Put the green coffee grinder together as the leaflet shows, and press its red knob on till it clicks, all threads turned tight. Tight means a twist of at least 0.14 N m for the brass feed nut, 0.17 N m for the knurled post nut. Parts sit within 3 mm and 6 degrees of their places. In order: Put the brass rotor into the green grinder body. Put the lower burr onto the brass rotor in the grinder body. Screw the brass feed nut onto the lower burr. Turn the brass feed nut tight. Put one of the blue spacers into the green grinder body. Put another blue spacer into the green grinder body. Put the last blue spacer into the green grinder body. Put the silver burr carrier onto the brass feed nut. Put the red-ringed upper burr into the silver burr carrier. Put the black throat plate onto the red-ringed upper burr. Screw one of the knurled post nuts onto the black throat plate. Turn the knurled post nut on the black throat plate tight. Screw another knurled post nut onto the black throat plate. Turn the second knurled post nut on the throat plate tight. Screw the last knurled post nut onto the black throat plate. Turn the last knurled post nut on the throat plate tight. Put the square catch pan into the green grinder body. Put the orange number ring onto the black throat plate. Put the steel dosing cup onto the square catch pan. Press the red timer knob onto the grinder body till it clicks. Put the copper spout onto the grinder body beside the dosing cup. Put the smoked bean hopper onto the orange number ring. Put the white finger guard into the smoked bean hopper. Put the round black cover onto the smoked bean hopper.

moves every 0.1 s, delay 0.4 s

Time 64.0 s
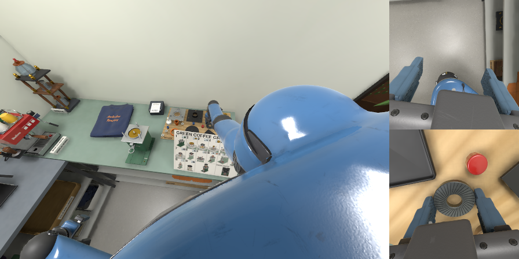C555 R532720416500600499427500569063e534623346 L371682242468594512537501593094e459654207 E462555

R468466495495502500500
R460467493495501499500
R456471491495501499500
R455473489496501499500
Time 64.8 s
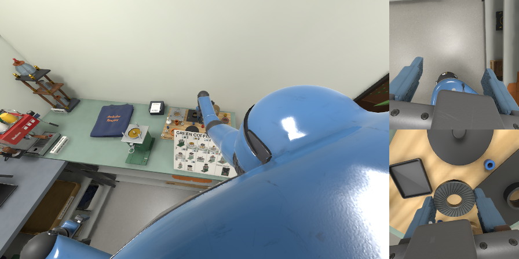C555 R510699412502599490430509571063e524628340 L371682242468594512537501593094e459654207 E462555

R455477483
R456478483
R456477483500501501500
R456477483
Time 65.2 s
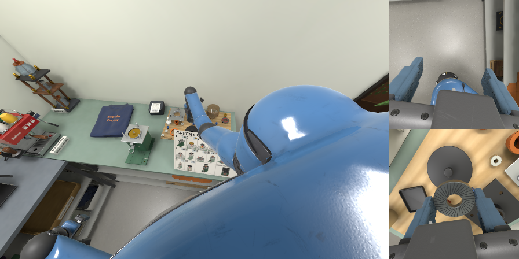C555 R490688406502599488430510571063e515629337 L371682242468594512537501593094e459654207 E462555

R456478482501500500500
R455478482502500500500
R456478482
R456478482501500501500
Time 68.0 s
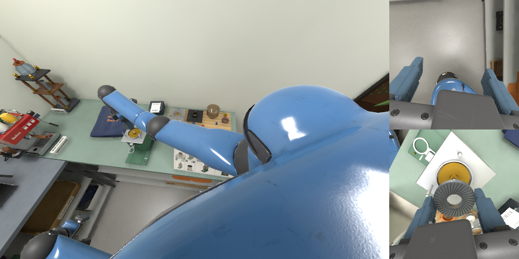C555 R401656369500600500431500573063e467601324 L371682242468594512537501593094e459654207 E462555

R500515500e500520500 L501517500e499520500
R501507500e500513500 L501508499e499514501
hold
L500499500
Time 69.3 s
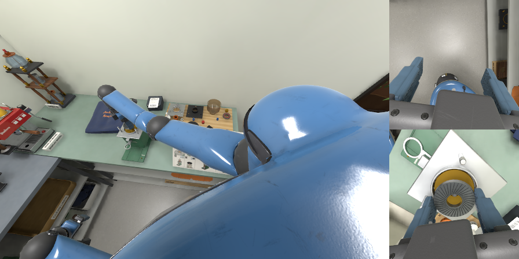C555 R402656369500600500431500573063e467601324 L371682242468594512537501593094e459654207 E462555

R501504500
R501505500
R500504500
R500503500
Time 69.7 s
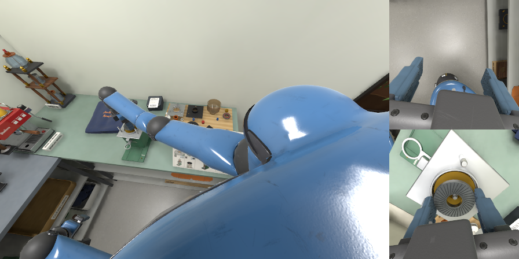C555 R401658369500600500431500573063e467601324 L371682242468594512537501593094e459654207 E462555

R500504499
R500505499
R500504500
R500503500
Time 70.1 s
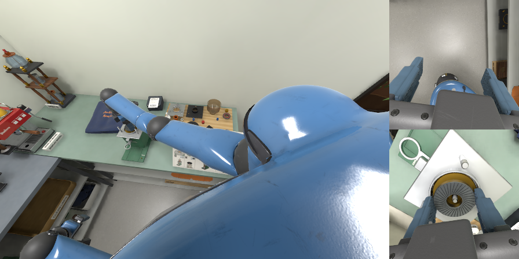C555 R402661369500600500431500573063e467602324 L371682242468594512537501593094e459654207 E462555

hold
hold
R501501500500500500510
R500501500500500500508
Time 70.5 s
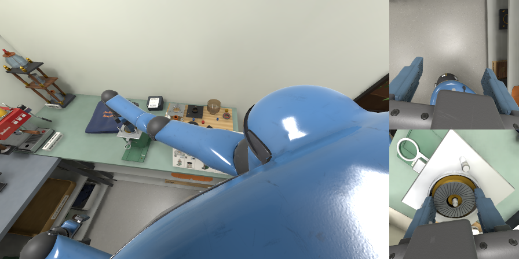C555 R401663369500600500431500573063e467601324 L371682242468594512537501593094e459654207 E462555

hold
hold
L500500500
hold
R501498500
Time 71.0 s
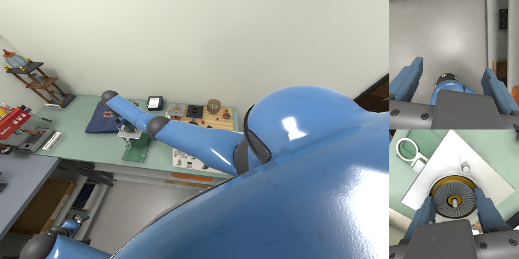C555 R401663369500600500431500573064e467601324 L371682243468594512537501593094e459654207 E462555

R501490500
R501482501501501500500
R502480503504506501500
R506481506505512503500
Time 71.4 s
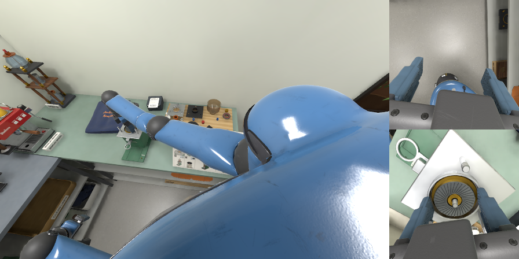C555 R401663369500600500431500573071e467602324 L371682242468594512537501593094e459654207 E462555

R513482513505516503500
R520484519504517503500
R528486524503517503500
R534489528502518503500
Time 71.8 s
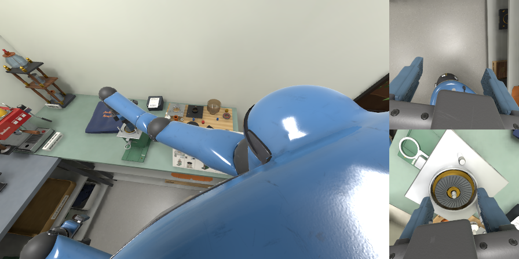C555 R402656370499600503436497577070e469606323 L371682242468594512537501593094e459654207 E462555

R538491530501518503500
R541493531501517502500
R543495530500517502500
R543496529499517502500
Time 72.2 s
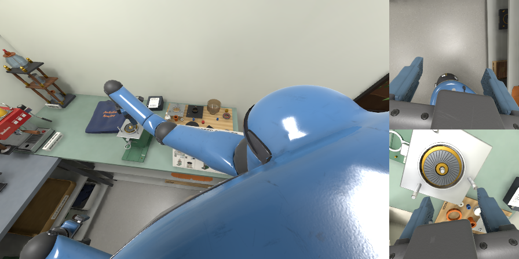C555 R412649379495599510459489591070e477613326 L371682242468594512537500593094e459654207 E462555

R544497529499517501500
R545499528499517501473
R546499527499516501500
R546499526499516501500
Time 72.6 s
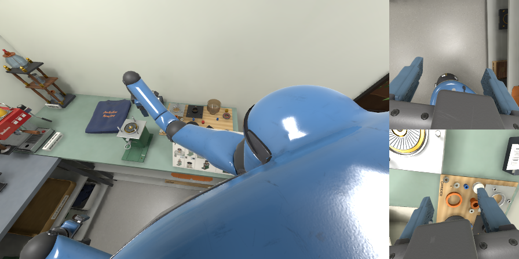C555 R431646393494599512485488598070e486617332 L371682242468594512537500593094e459654207 E462555

R546500524498516501500
R547501523498516500500
R548501523499516500500
R549501522499516500500
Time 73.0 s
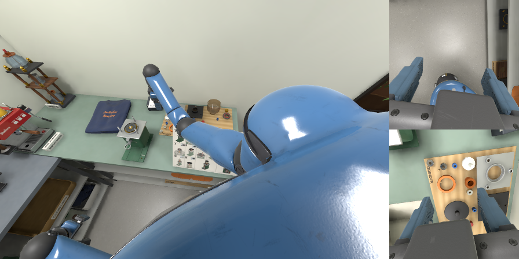C555 R451646406495599511511489599065e496618338 L371682242468594512537501593094e459654207 E462555

R549502520499516500500
R549502519500516500500
R549503519500516500500
R550505519500515500500
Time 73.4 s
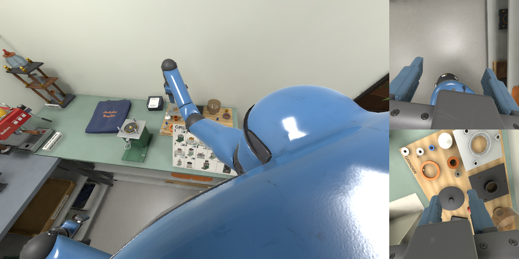C555 R472646416497599510536492593043e506618344 L371682242468594512537501593094e459654207 E462555

R550506518502515500500
R549507518502516500500
R549508517502516500500
R550509517504516501500
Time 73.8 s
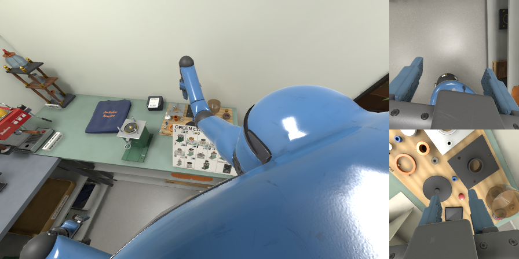C555 R494648425499600509558493582043e517617348 L371682242468594512537501593094e459654207 E462555

R549511516504516501500
R548513515504516502500
R548515516505516502500
R548518515506517502500
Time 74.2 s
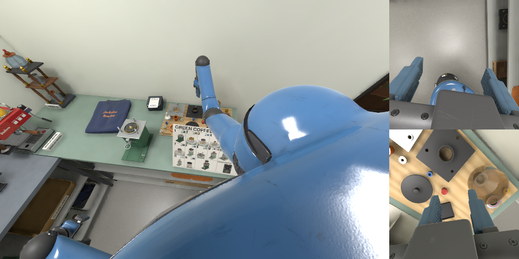C555 R516651433501599512576491565043e527617350 L371682242468594512537501593094e459654207 E462555

R546521514506517502500
R543525513506516503500
R540528513507516503500
R537533511508517503500
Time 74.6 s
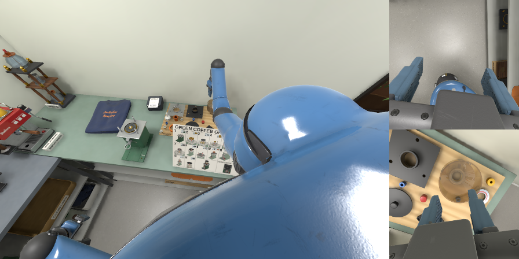C555 R538658440502598518590490543043e537616351 L371682242468594512537501593094e459654207 E462555

R532538509508516504500
R527542507508516504500
R521543505508515504500
R514540502508513504500
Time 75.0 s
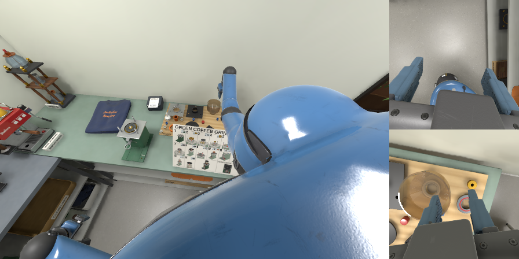C555 R557670446503596527598492518043e546616351 L371682242468594512537501593094e459654207 E462555

R506529500506509502500
R502517498503505501500
R500508499502503501500
R499504499
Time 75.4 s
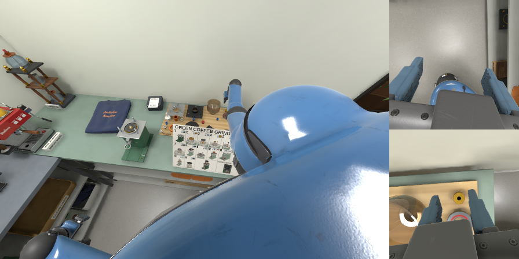C555 R568688449505593537600498493043e550614351 L371682242468594512537501593094e459654207 E462555

hold
hold
R499506497
R498513494
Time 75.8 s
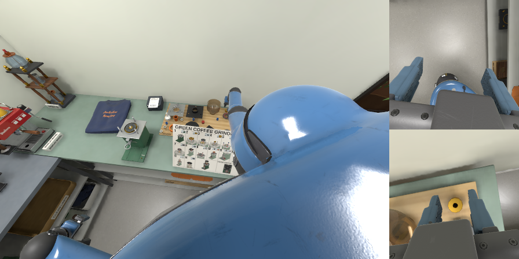C555 R570696449506591541599500485043e551614351 L371682242468594512537501593094e459654207 E462555

R498517493501500500500
R498516494
R499512496501500499500
R499507498
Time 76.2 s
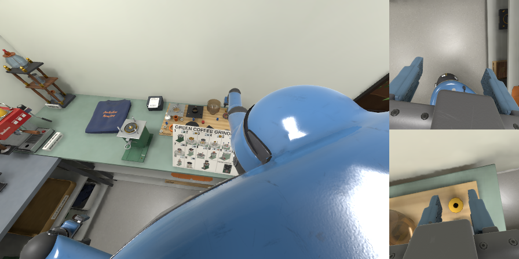C555 R569698448506591541599500485043e550615350 L371682242468594512537501593094e459654207 E462555

R499504498
hold
hold
R501499500500500500475
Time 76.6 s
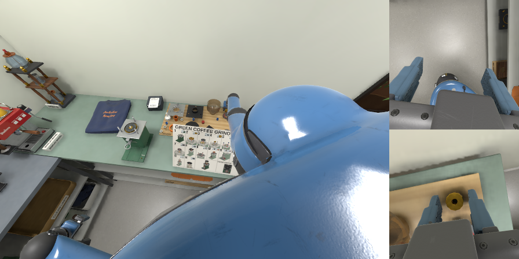C555 R568704446507590542599500485043e550616350 L371682242468594512537501593094e459654207 E462555

hold
hold
hold
hold
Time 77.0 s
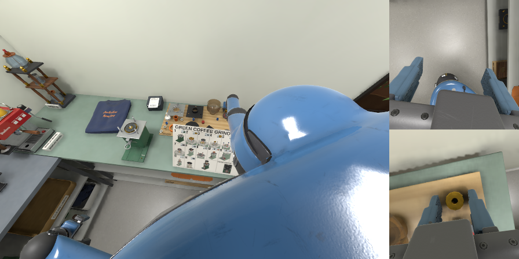C555 R568705445507590543599500486043e550616350 L371682242468594512537501593094e459654207 E462555

hold
R500498500
R500491503500500500492
R501484506499499500500
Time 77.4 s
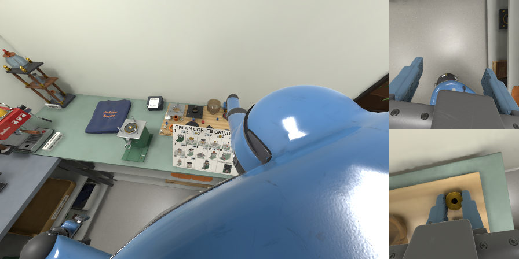C555 R568704445507590543599500485025e550616350 L371682242468594512537501593094e459654207 E462555

R501480506497496499500
R500478505496492497500
R497475504495488495500
R493472502494486494500
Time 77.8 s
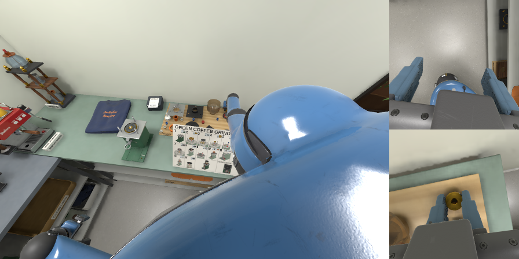C555 R568701447506591542599499486025e550616350 L371682242468594512537501593094e459654207 E462555

R488469499493485494500
R483466496493484495500
R477465494493484496500
R473467493493484496500
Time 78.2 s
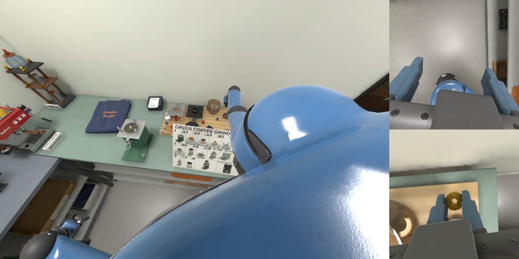C555 R567690448506593536600492503025e549614351 L371682242468594512537501593094e459654207 E462555

R467470491492484497500
R462473489492484498500
R457476488493483499500
R453480487493483499500
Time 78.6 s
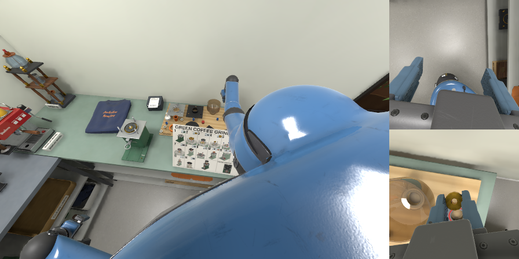C555 R558675446505596527595487529025e545616351 L371682242468594512537501593094e459654207 E462555

R451483486493484500500
R450485485494485501500
R450488484495485502500
R449490483495485502500
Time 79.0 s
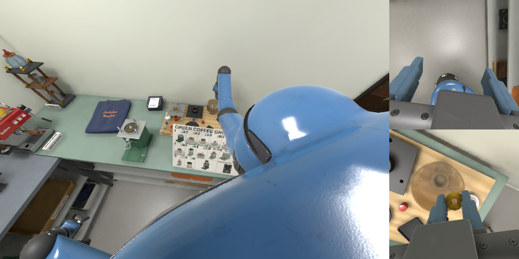C555 R539664441502598518584489553025e537616351 L371682242468594512537501593094e459654207 E462555

R450491483495486502500
R450491482496486502500
R450492481496486503500
R451493480496486503500
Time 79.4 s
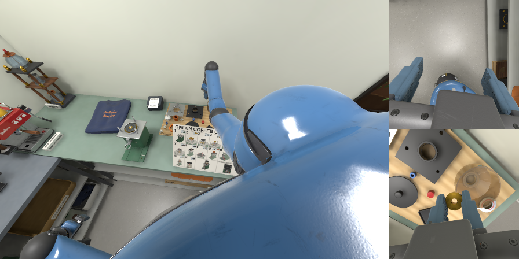C555 R517659434497600509569495572025e527617350 L371682242468594512537501593094e459654207 E462555

R451493480497487503500
R451494479498487504500
R452494477498487504500
R453494476498487504500
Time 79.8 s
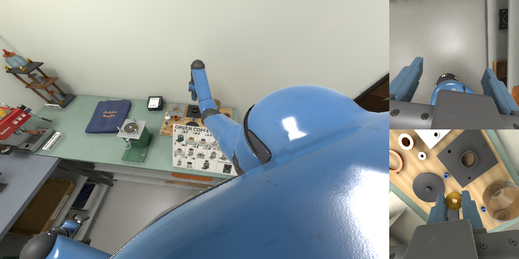C555 R495655425492600502552502585025e518617349 L371682242468594512537501593094e459654207 E462555

R453494475498487504500
R454494474498487504500
R454494473499488505500
R455494472499488505500
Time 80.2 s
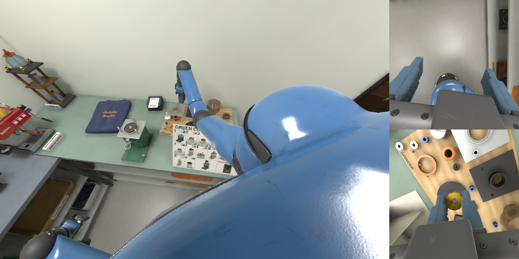C555 R473653415487599497534507594025e509617346 L371682242468594512537501593094e459654207 E462555

R456494471499487505500
R456494471499488505500
R456496471500488505500
R455496470501488506500
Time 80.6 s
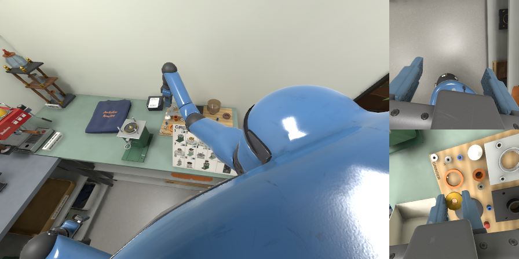C555 R453650403482598492514511598025e500618341 L371682242468594512537501593094e459654207 E462555

R455497470501488507500
R456498471501488507500
R456499471501488507500
R456501471502488508500
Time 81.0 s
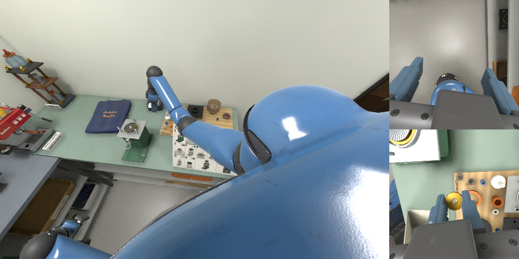C555 R433649390476596488494511599025e492617336 L371682242468594512537501593094e459654207 E462555

R458506473503488509500
R463511476503488509500
R476511485502491507500
R490510494501495504500
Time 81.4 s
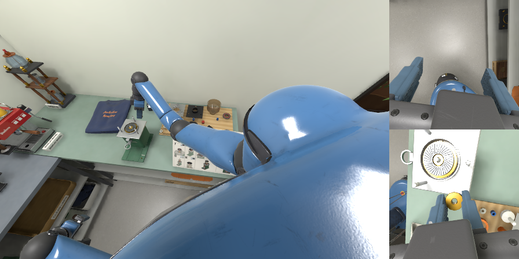C555 R413649376468594485475507596025e484617330 L371682242468594512537501593094e459654207 E462555

R497507499501498502500
R499503500501499501500
R500501500
R500501499500500501500
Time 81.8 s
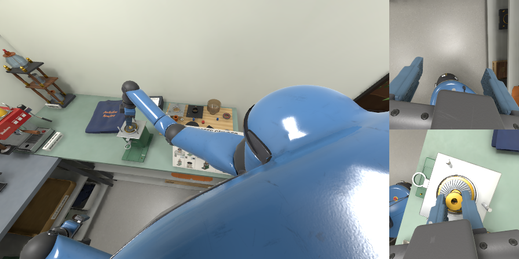C555 R401653369461591483461501592025e482617327 L371682242468594512537501593094e459654207 E462555

hold
hold
hold
hold
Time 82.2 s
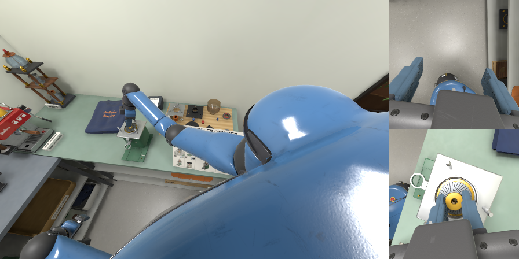C555 R401655369460590483460500592025e482618326 L371682242468594512537501593094e459654207 E462555

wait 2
R501501500
R501503500
R501504500
R501504500
R500504500
R500504500
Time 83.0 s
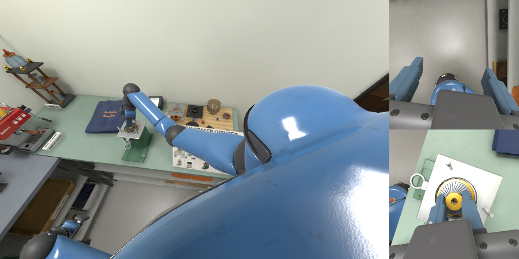C555 R401655369460590483460500592025e482618326 L371682242468594512537501593094e459654207 E462555

R500503500
R500503500
R500503500
R501502500
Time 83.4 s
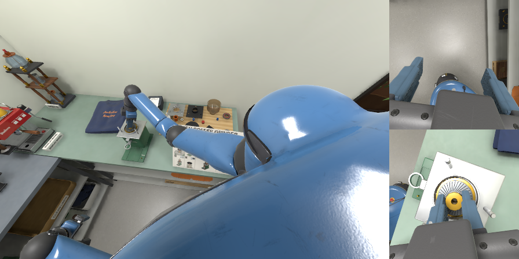C555 R401657369460590483460500592025e482619326 L371682242468594512537501593094e459654207 E462555

R501501500
hold
hold
R501501500500500500510
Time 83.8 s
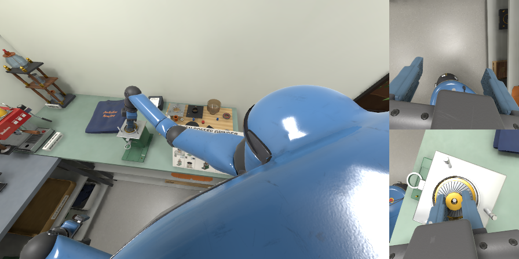C555 R401659369460590483460500592025e483619326 L371682242468594512537501593094e459654207 E462555

hold
hold
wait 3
R500500500501500498500
R500500499502500495500
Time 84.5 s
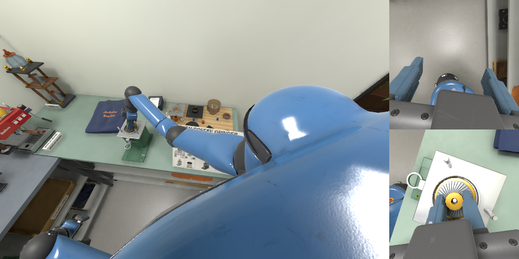C555 R401659369460590483460500592035e483619326 L371682242468594512537501593094e459654207 E462555

R499500499503500492500
R500501500505500488500
R500501500506500486500
R500501500506500486500
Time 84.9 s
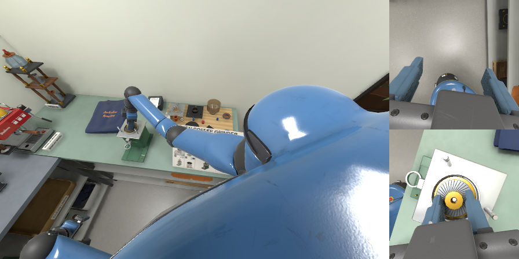C555 R401659369463592484460500592035e481618326 L371682242468594512537501593094e459654207 E462555

R501501500506500486500
R501500500506500486500
R500500500505500489500
R500499500504500493500
